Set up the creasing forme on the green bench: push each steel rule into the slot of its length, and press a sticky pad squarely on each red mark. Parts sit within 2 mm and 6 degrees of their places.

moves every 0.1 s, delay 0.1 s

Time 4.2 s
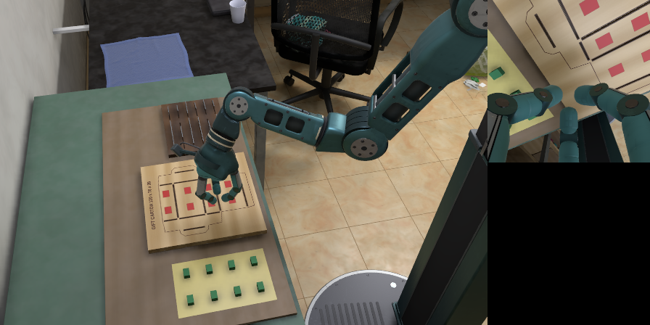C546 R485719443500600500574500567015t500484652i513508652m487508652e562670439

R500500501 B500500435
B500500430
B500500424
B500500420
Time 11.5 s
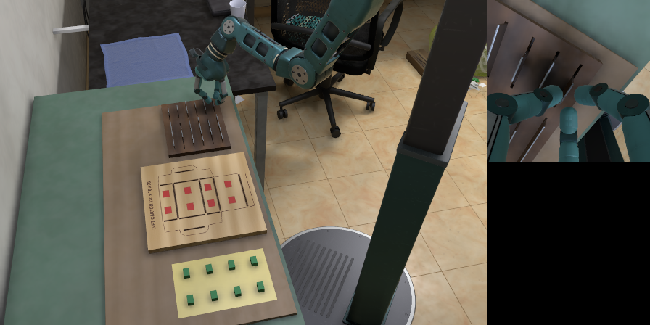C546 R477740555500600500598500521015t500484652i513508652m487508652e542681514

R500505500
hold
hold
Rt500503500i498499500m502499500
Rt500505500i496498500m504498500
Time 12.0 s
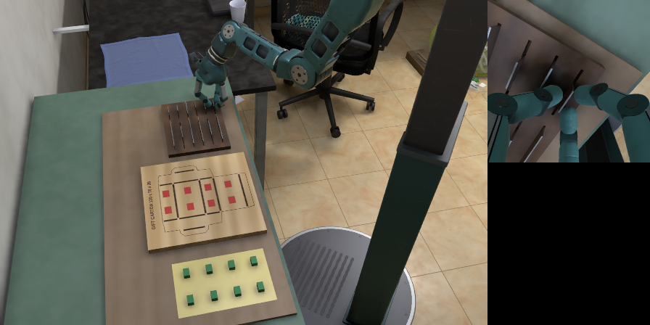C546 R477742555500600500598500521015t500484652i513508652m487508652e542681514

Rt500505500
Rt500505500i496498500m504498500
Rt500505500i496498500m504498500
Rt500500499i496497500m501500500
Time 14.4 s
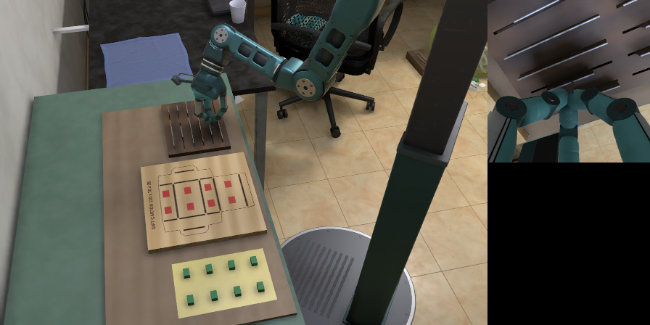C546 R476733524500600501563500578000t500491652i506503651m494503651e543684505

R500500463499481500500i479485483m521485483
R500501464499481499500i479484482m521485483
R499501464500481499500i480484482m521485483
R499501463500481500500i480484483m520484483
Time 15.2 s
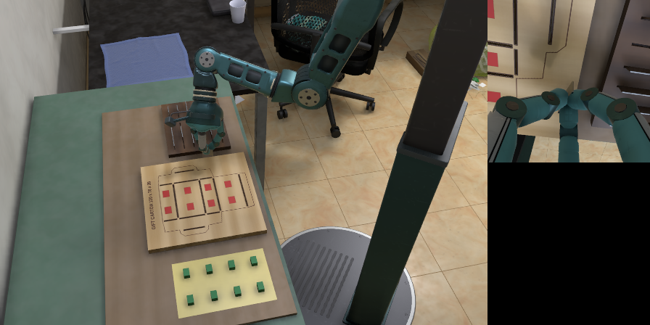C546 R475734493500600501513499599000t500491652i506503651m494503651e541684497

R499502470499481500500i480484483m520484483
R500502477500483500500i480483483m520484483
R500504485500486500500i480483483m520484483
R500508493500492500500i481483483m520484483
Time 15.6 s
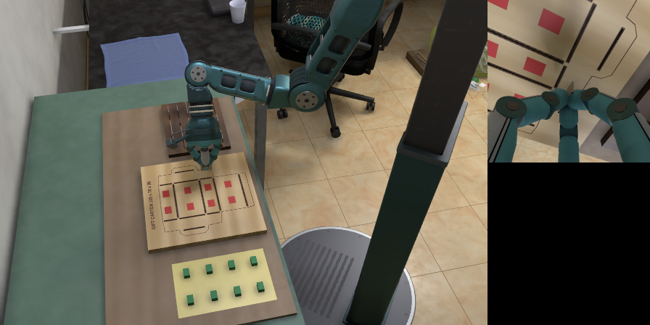C546 R475735481500600500486500599000t500491652i506503651m494503651e538683494

R500513498i481483483m520483483
R500510500499500500500i481483483m520483483
Ri481483483m519483483
Ri481483483m519483483
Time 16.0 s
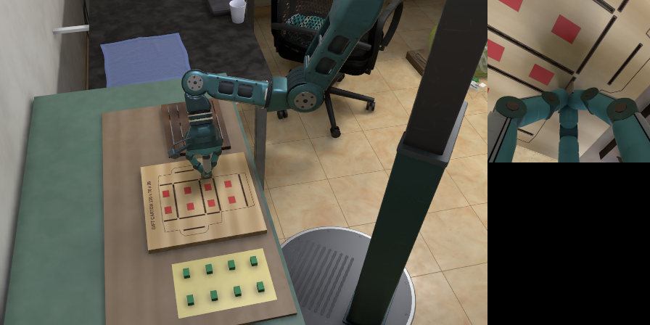C546 R475739479500600500479500598000t500491652i506503651m494503651e537683493

Ri481483483m519483483
Ri481483483m519483483
Ri481483484m519483484
Ri481483484m519483484
R500501500i482483484m519483484
R499502500500501500500i482483483m519483483
R499503500i482483484m519483484
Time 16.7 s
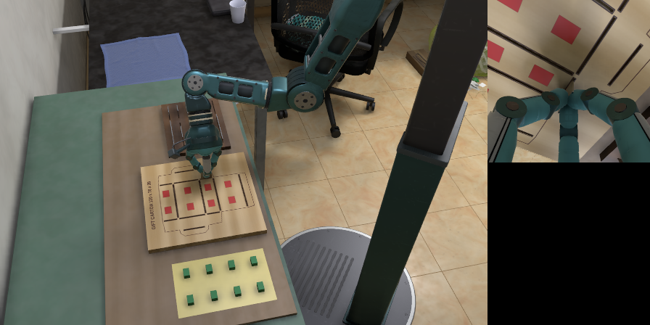C546 R475739479500600500479500598000t500491652i506503651m494503651e537683493

R499503500i482483484m519483484
R500504500i482483484m519483484
R500504500i482483484m518483484
Ri482483484m518483484
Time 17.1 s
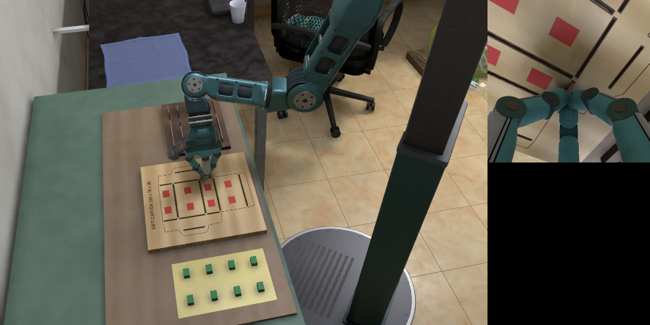C546 R474740479500600500480500598000t500491652i506503651m494503651e537683493

Ri482483484m518483484
R500500500t500523485i482483484m518483484
Ri483483484m518483484
Ri483483484m518483484
R500503500i483483484m518483484
R500505500i483482484m518483484
R500506500i483482484m518483484
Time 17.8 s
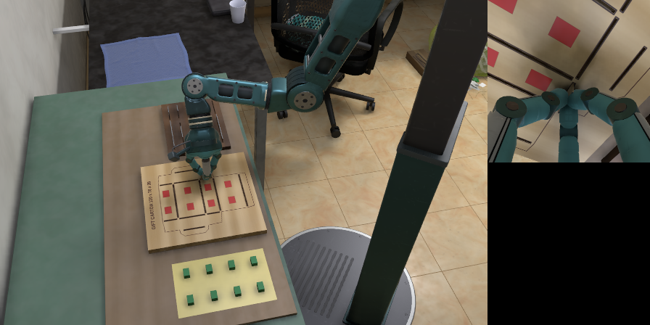C546 R474742479500600500480500598000t500491652i506503651m494503651e537683493

R500505500i483482484m518483484
Ri483482484m518482484
Ri483482484m517482484
Ri483482484m517482484
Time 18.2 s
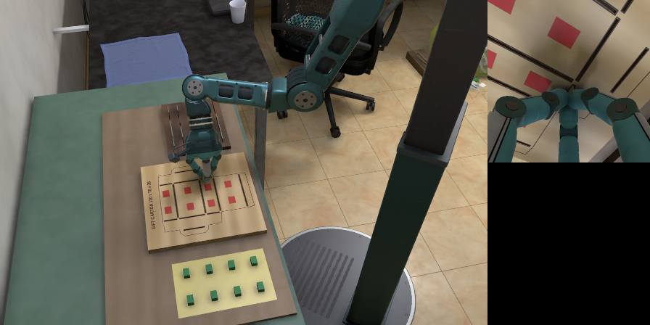C546 R474742479499600499480500598000t500491652i506503651m494503651e536683493

Ri483482485m517482485
Rt500518490i487486489m514488489
Rt500506497i496495497m505495497
Rt500499500i501500500m499500500
Rt500499500
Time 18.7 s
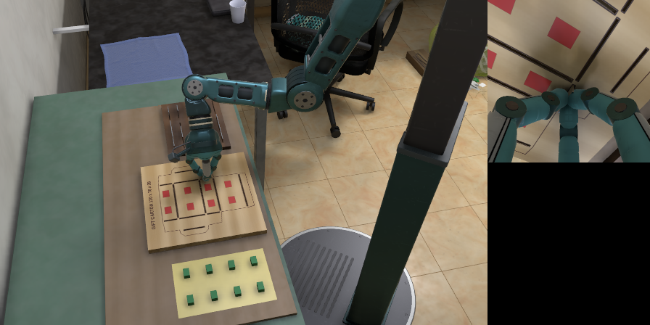C546 R474742479500600499480500598000t500491652i506504652m494504651e536683493

Rt500498500i501501500m499501500
Rt500497500i502501500m498501500
Rt500495501i505503500m496502500
Rt500494501i507504501m494503501
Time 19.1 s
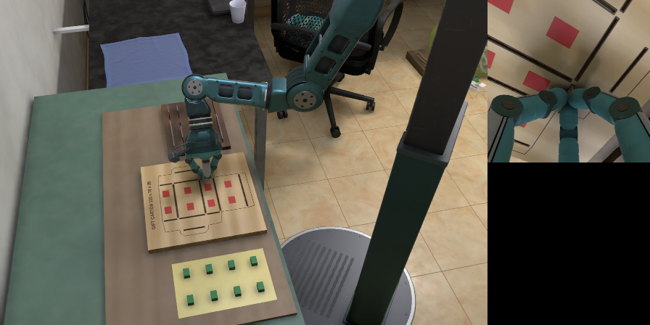C546 R474743479500600500480500598003t500489651i508504651m492505651e536683493

Rt500493501i508504501m493504501
Rt500493502i507504502m493504502
R501502500t500493502
R501496500t500497502i503502502m496502502
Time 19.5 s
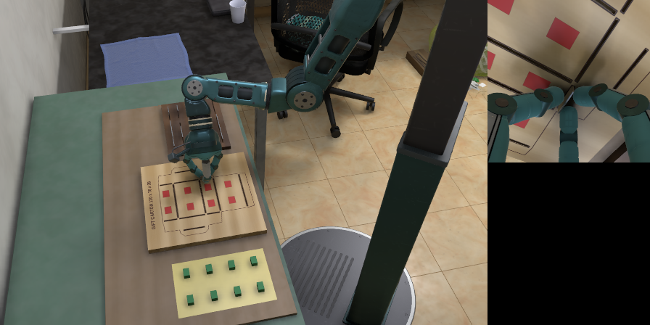C546 R474743479499600500480500598013t500485651i513507651m488507651e536683493

R501489501t500501500i497498499m503499499
R501484503501503500500t500508497i490494495m510494495
R501484507501505500500t500512494i486492492m515492492
R502490515500508500500t500500501i501500501m499501501
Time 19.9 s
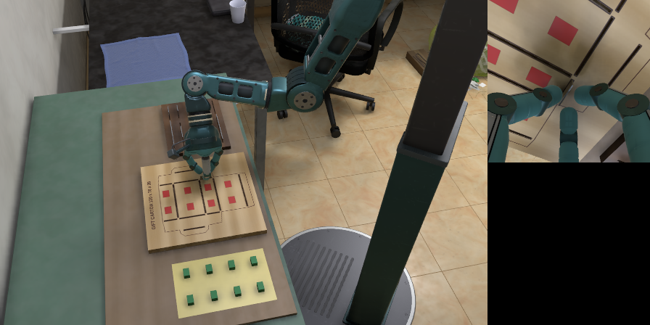C546 R474738480500600500482499598006t500487651i509505649m491505649e537683493

R503494524500510500500t500495503i507504504m493504504
R505497535500512499500
R506498544500512499500
R506499549500511500500
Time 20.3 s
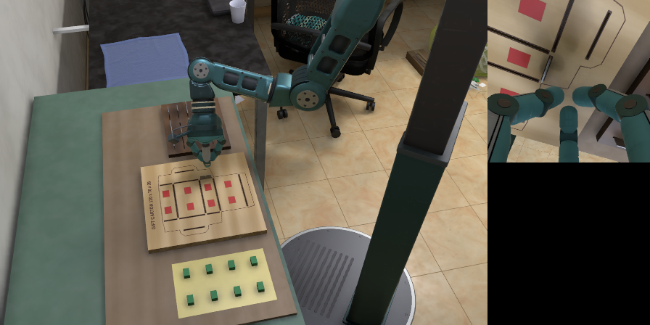C546 R476735489500600500495500600013t500485652i512507652m488507652e540684496

R506500549500511500500
R506501549500511500500
R506503548501511500500
R505504545501511500500
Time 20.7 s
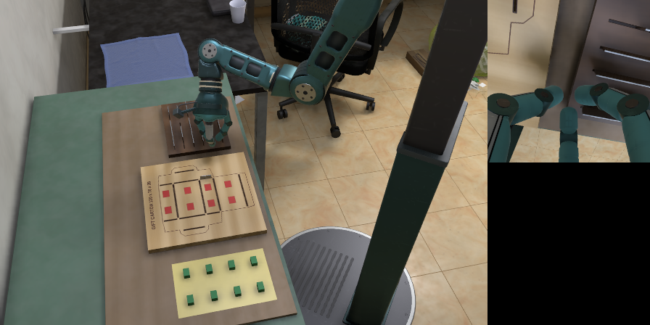C546 R479735509500600499511501599015t500485652i514508652m487508652e541684502

R505505540501511500500
R504504530501510500500
R503504520501508500500
R501507509501505500500
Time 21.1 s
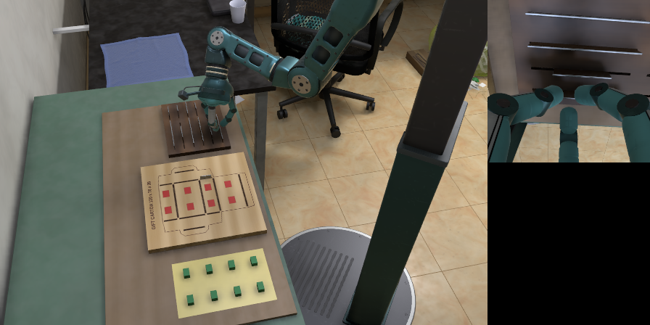C546 R481737526500600500526500596015t500485652i514508652m487508652e541683507

R500511503
R500511500
R500508500
hold
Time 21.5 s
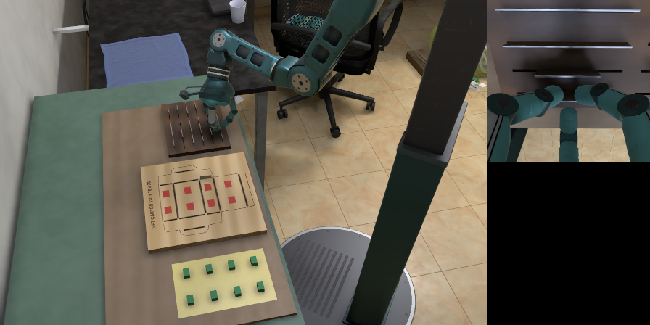C546 R481741528500600500531500595015t500485652i514508652m487508652e541683508

hold
hold
Rt500505500i496498500m504498500
hold
Rt500505500i496498500m504498500
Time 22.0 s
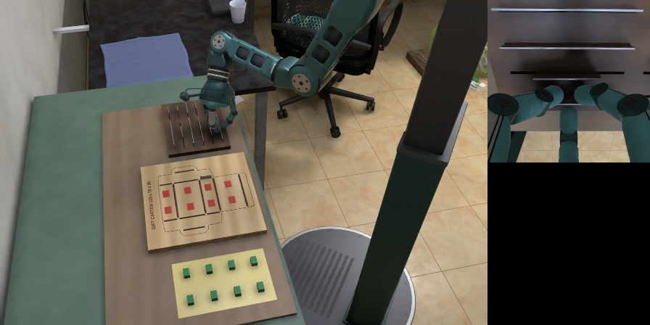C546 R481742528500600500530500595011t500487653i512507652m488507652e541683508

Rt500505500i496497500m504498500
Rt500505500i496498500m502499500
Rt500505500i495497500m500500499
Rt500502499i498499499m503498499
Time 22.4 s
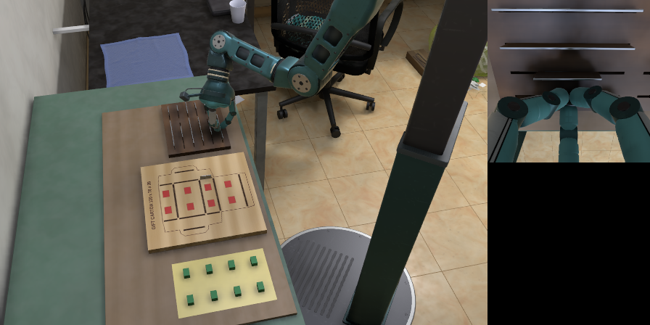C546 R481742528500600500530500595003t500492653i508505653m490506653e541683508

Rt500509495i489494493m513493493
Rt500517489i480489485m523487485
Rt500521486i475486479m527484479
R500497500t500518488i479488483m524486482
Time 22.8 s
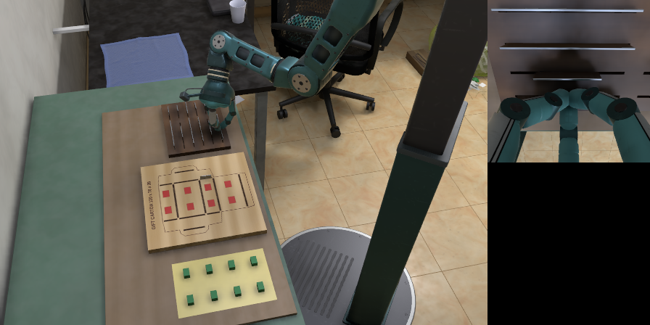C546 R481742528500600500530500595000t500493652i506504652m491505653e541683508

R500492500t500514492i483490488m519489487
R501486498
R501482495
R503483489
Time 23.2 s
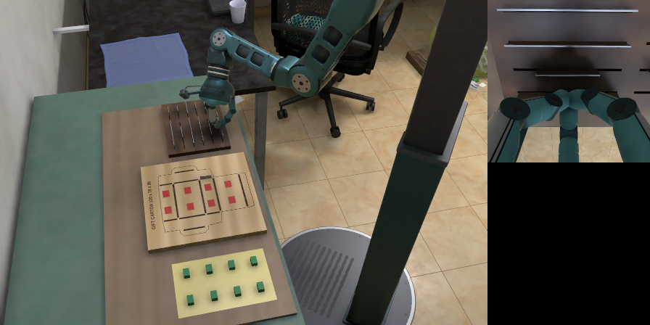C546 R481739528500600500531500595000t500494652i506503651m491505652e542683508

R506489481
R509495470
R512497459
R514497453
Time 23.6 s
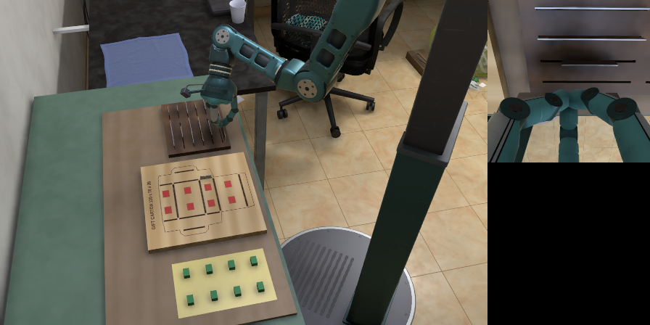C546 R483734520500600501530499595000t500494652i506503651m491505652e545684504

R515498451
R515499450499500500500
R515500451t500515491i482490487m520488486
R515501451t500517489i480488484m523487483
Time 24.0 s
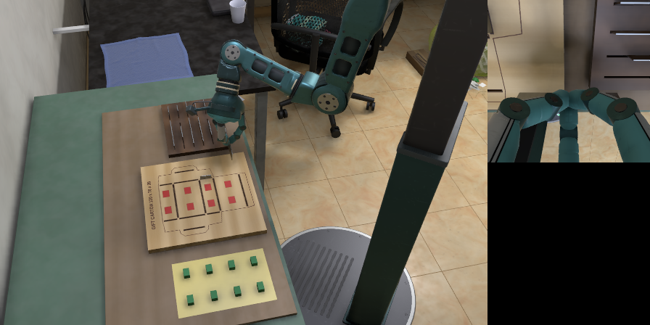C546 R489733500500600501530499595000t500494652i506503651m491505652e556687495

R515502451t500519488i477487482m525486481
R514503453t500520487i476486481m526485480
R513503457
R511503465
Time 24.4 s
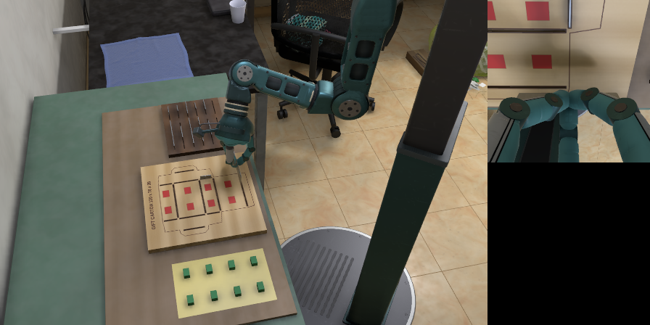C546 R495734480500600501530499595000t500494652i506503651m492505652e565688492

R507503475
R504506486
R502512494t500514491i483490487m520489486
R500512499t500514492i483490488m519489487
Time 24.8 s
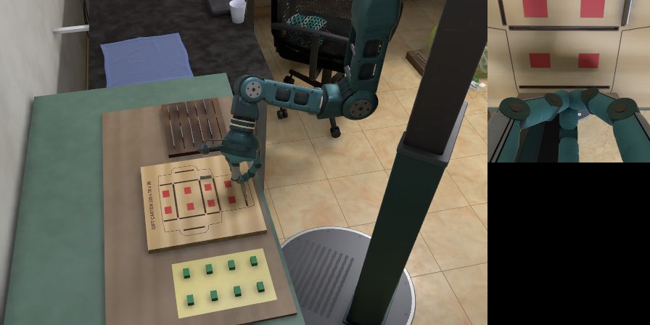C546 R498735469500600501530499595000t500494652i506503651m492505652e568688492

R500506500
hold
hold
R500499499504501501500
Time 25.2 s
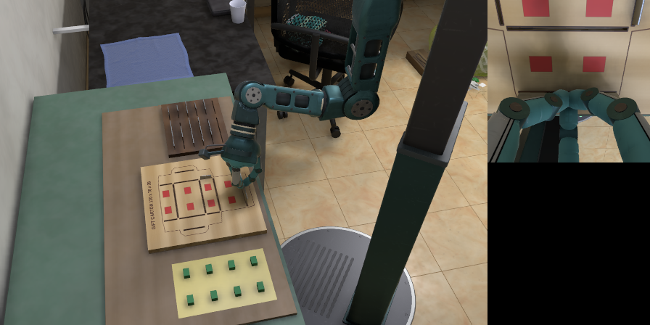C546 R498739468500600500530500595000t500494652i506503651m491505652e569688492

R500498499507501502500
R501500499
R502503499
R502504499
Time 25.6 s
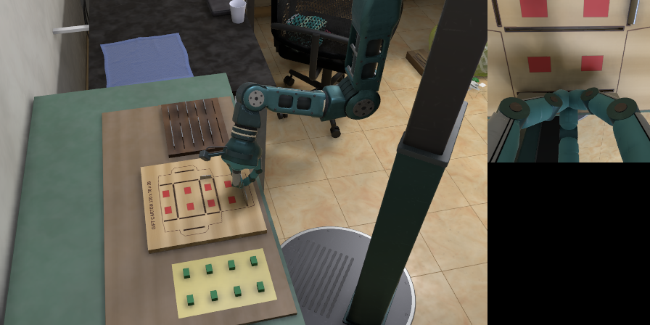C546 R498738468498600506531495595000t500494652i506503651m491505652e570688492

R501504499499500499500
R500505501496500499500
R499505502494500498500
R500503502495500499500
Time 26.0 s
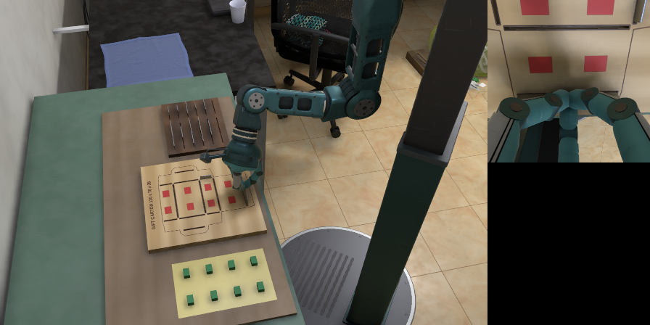C546 R499740468499600503531498595000t500494652i506503651m491505652e570688492

R500501501
hold
hold
R500502500
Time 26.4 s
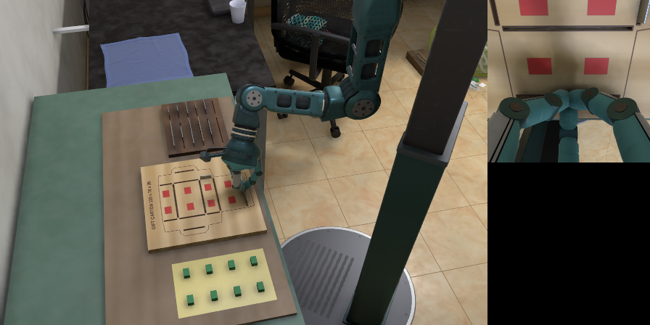C546 R499741468500600500531501595000t500494652i506503651m491505652e570688492

R500504500
R500505500
R500505500
hold
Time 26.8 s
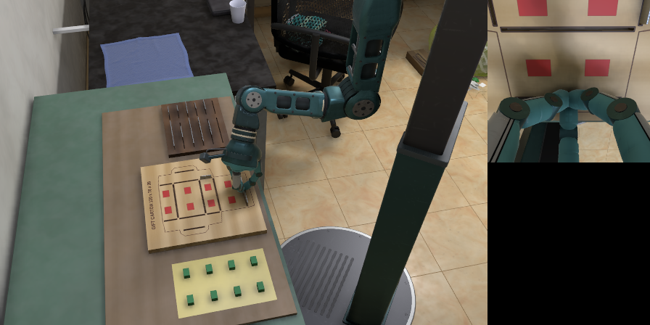C546 R499742468500600500531500595000t500494652i506503651m491505652e570688492

Rt500516490i481489486m521488485
Rt500518489i479488484m524486483
Rt500520487i476486481m526485480
Rt500515491i482489487m520488486
Rt500505497i493496496m507496496
Rt500499500i501500500m499500500
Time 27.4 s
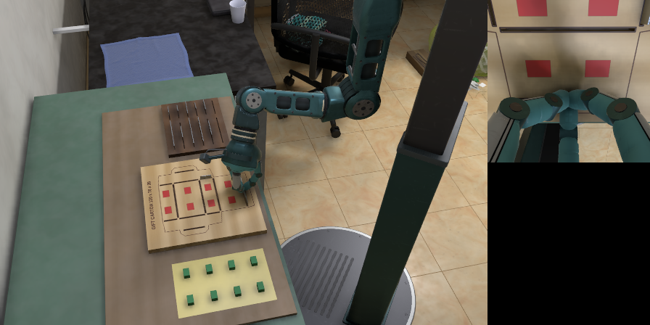C546 R499742468500600500531500595000t500494652i506503651m492505652e570688492

Rt500499500i501501500m499501500
Rt500498500i502501500m499501500
Rt500497500m498501500
Rt500493500i504502500m495503500
Rt500491501i505503501m494503501
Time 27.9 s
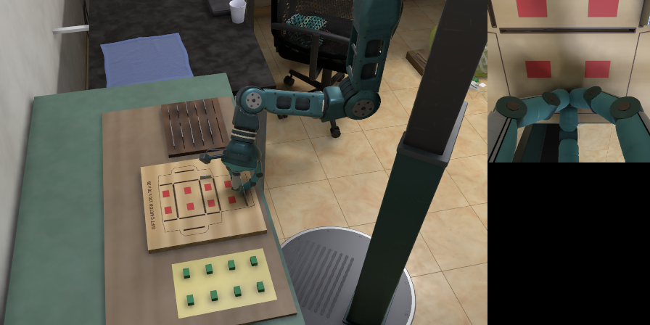C546 R498742468500600500531501595003t500492652i508505652m490506652e570688492

Rt500491501i507504501m494504501
Rt500493502m494503502
R501501501t500494502i506503502
R501496501t500498501i501501501m498501501
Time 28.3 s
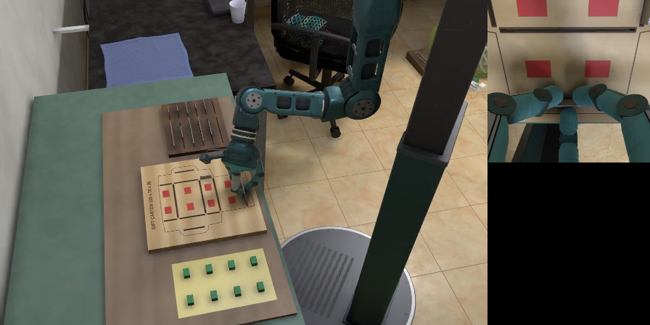C546 R499742468500600500531501595015t500484651i513507651m486508651e570688492

R500489501500501500500t500503499i495497498m505497498
R498485502500504500500t500510496i488493494m512493494
R498485506500507500500t500512494i485491491m515491491
R495490516500511500500t500498501i503502502m497502502
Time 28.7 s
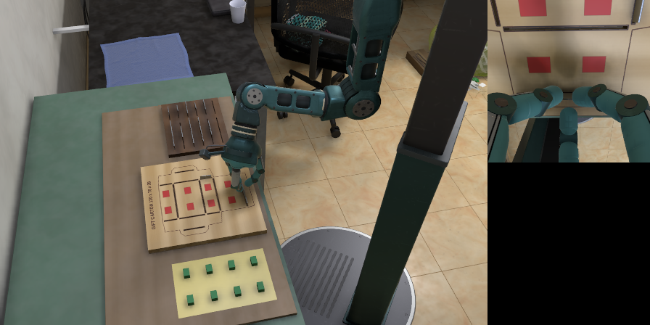C546 R499739469500600500533501594008t500486651i509505650m489506650e570688492

R491495526500514500500t500494504i508505505
R486497538501515499500i507504504
R483498547501515500500t500498501
R482498552501516500500
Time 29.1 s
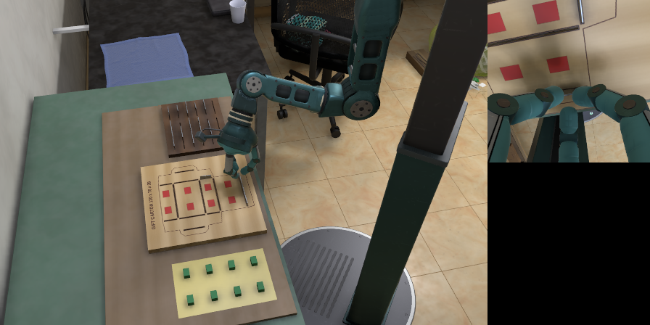C546 R495736479500600499550500587013t500485653i512507652m487507651e569688491

R481499552500516500500m500500501
R481499552500515500500
R481500553501515500500
R481500553501515500500
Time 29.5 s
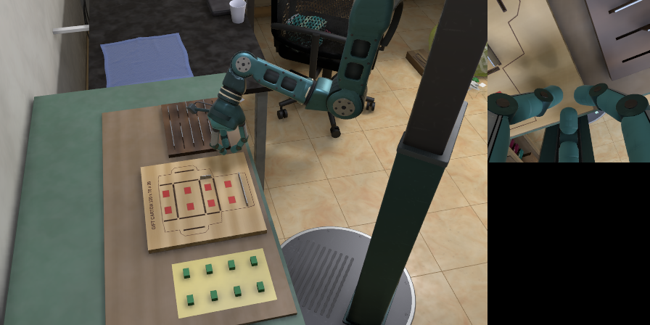C546 R487735503500600499570501571015t500484652i513508652m486508653e559688494

R481501552501515500500
R482501552501516500500
R482501552501516500500
R481502552501515500500
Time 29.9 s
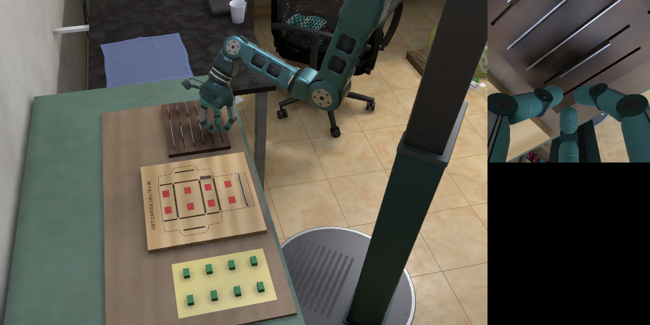C546 R480736522500600499583500556015t500484652i513508652m486508653e551686500

R482503552501515500500
R483503548501515500500
R485503543501515500500
R489503532501514501500
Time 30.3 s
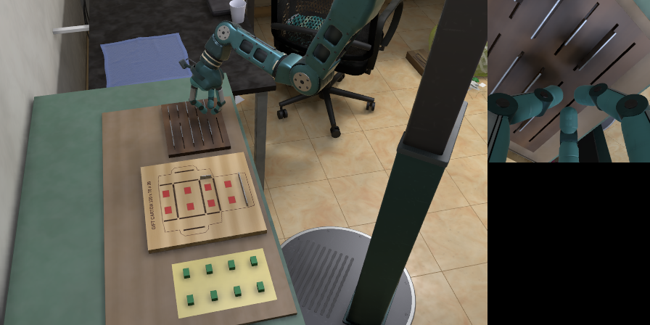C546 R472737546501600499594500534015t500484652i513508652m486508653e539681513

R493503521501511501500
R497507510501507500500
R498510503
R500511499
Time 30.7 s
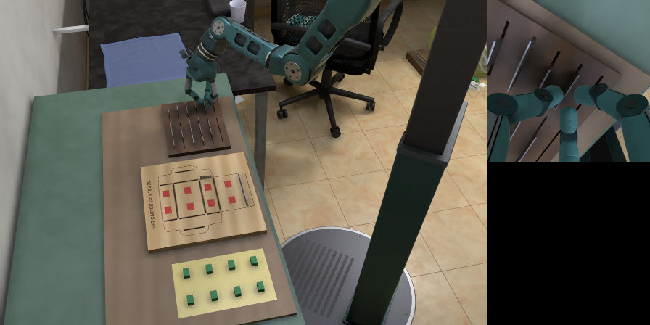C546 R470739554501600499598500521015t500484652i513508652m486508653e537679515

R500508499
R500505499
hold
hold
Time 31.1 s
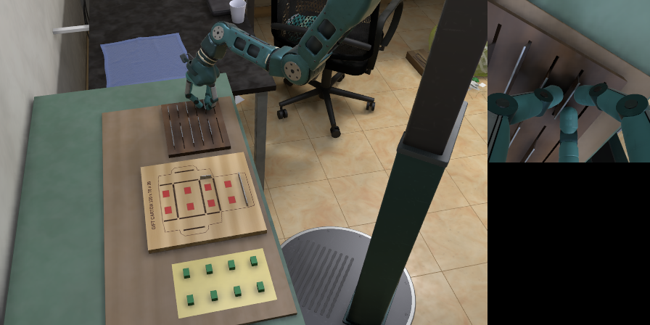C546 R470742554500600500598500521015t500484652i513508652m486508653e537679515

hold
R501499500
R501499501
hold
hold
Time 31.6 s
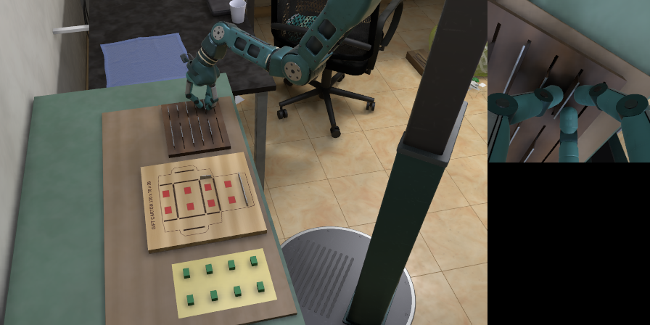C546 R470742554500600500598500521015t500484652i513508652m486508653e538679515

hold
Rt500505500i496498500m505497500
hold
Rt500505500i495497500m505497500
Rt500505500i495497500m505497500
Rt500499500i495497500m501499500
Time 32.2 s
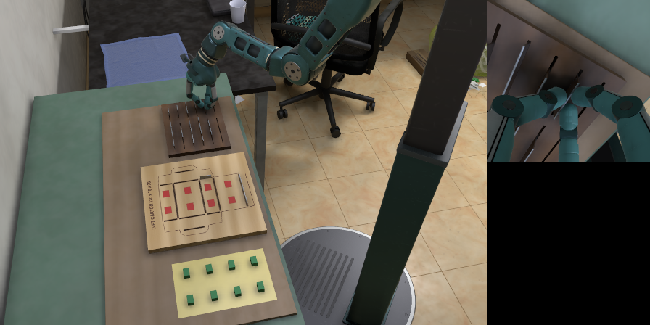C546 R470742554500600500598500521006t500489653i510506653m490506653e537679515

Rt500502499i498499499m503498499
Rt500510495i489494493m512493493
Rt500518490i480489485m521488485
Rt500522486i475485479m526485478
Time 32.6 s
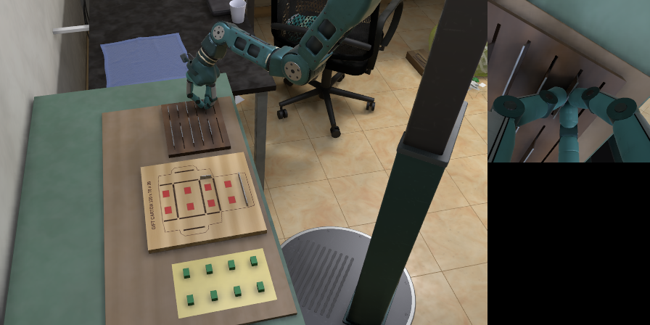C546 R470742554500600500598500521000t500490653i507504652m494504653e537679515

Rm525486480
R500497500t500521487
R500492500i476486481m525486480
R500486498500497501500
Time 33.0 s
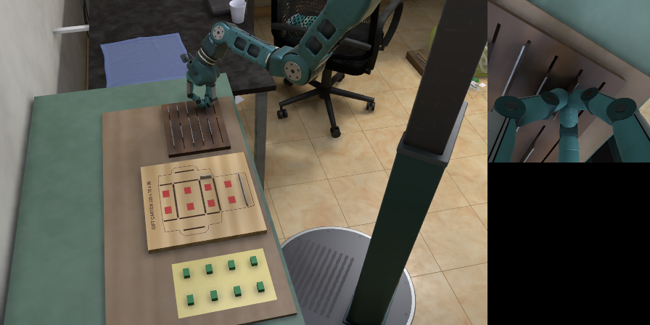C546 R470741554500600500598500521000t500491652i506503651m494503652e538679515

R500481495500493500500
R499483491500489500500
R497490487500485500500
R497496480500482500500
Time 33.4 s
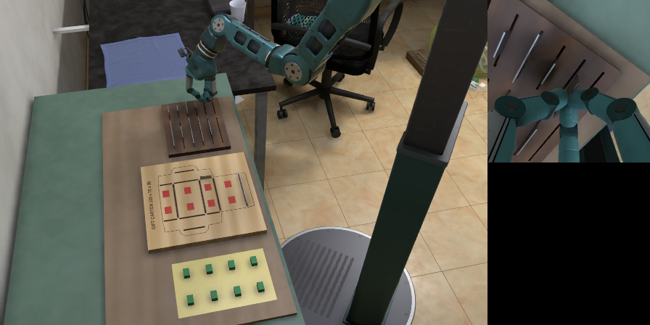C546 R470735552500600500596500530000t500491652i506503651m495503652e538680515

R496498473500480500500
R495498468500480500500
R495498466499481500500
R495498466499481499500
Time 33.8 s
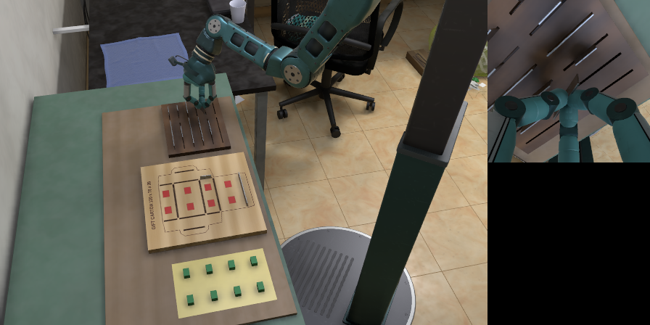C546 R468734542499600501584500554000t500491652i506503651m495503652e537680512

R495498467500481499500
R494499467500481500500
R495500467499481500500
R495500467499481500500
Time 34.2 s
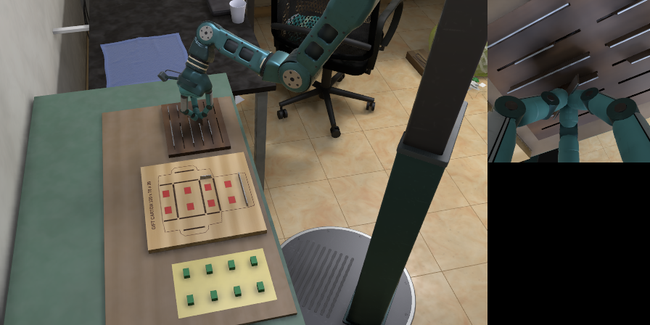C546 R466733528500600501566500575000t500491652i506503651m495503652e535680509

R495499467499481500500
R495500467500481500500
R495500467500481500500
R495501467500481500500
